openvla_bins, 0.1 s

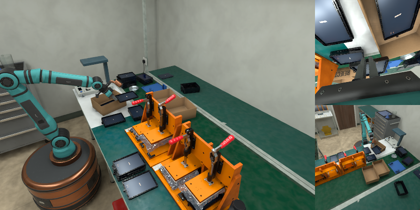R -362 -53 1631, 49 52 69, -52 -46 72, 9. Base. Camera 967, -1 -84 -54

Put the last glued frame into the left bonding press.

126 139 113 128 128 128 0 128 128 128
